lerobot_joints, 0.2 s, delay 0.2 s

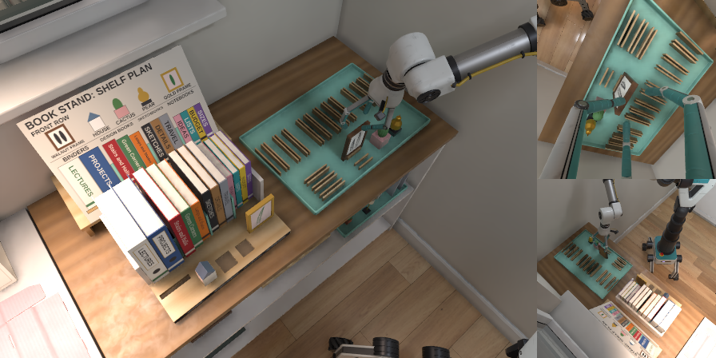R joints 53 113 -79 127 73 -56 64, 318 -615 150, 17 -14 -98, 75 -63 22, 55, tips 0 -9 200, 41 23 199, -40 23 200. Torso joints 405. Base. Camera 456 120 1007, 9 -51 -85, -99 -17 0
{"j1.pos": 53.1, "j2.pos": 112.7, "j3.pos": -79.0, "j4.pos": 127.3, "j5.pos": 73.3, "j6.pos": -55.9, "j7.pos": 63.6, "grip.pos": 32, "thumb_x.pos": 0.0, "thumb_y.pos": -8.9, "thumb_z.pos": 199.6, "index_x.pos": 40.6, "index_y.pos": 23.4, "index_z.pos": 199.3, "middle_x.pos": -40.2, "middle_y.pos": 23.3, "middle_z.pos": 199.5, "t1.pos": 404.5, "forward.pos": 0.0, "left.pos": 0.0, "turn_left.pos": 0.0}

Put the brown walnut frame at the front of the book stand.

{"j1.pos": 51.7, "j2.pos": 111.2, "j3.pos": -82.0, "j4.pos": 126.4, "j5.pos": 69.2, "j6.pos": -52.9, "j7.pos": 66.0, "grip.pos": 32, "thumb_x.pos": 0.0, "thumb_y.pos": -8.8, "thumb_z.pos": 199.6, "index_x.pos": 40.6, "index_y.pos": 23.0, "index_z.pos": 199.3, "middle_x.pos": -40.6, "middle_y.pos": 23.4, "middle_z.pos": 199.6, "t1.pos": 404.5, "forward.pos": 0.0, "left.pos": -0.1, "turn_left.pos": 0.0}
